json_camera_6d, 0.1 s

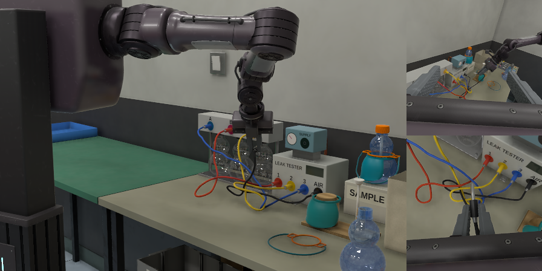R 150 34 1560, 13 74 66, 98 1 -20, 12. L -280 -282 1756, 95 13 -30, -30 4 -95, 110. Base. Camera 522, 0 -98 -18
{"right": {"position": [0.150, 0.034, 1.560], "rotation": [0.156, -0.670, 0.726, 0.980, 0.011, -0.201], "gripper": 0.012}, "left": {"position": [-0.280, -0.282, 1.756], "rotation": [0.107, -0.991, -0.078, -0.305, 0.042, -0.951], "gripper": 0.110}, "base": [0.000, 0.000, 0.000]}

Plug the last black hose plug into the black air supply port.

{"right": {"position": [0.172, 0.035, 1.561], "rotation": [0.289, -0.663, 0.690, 0.935, 0.040, -0.353], "gripper": 0.000}, "left": {"position": [-0.280, -0.282, 1.756], "rotation": [0.106, -0.991, -0.079, -0.305, 0.043, -0.951], "gripper": 0.110}, "base": [0.000, 0.000, 0.000]}
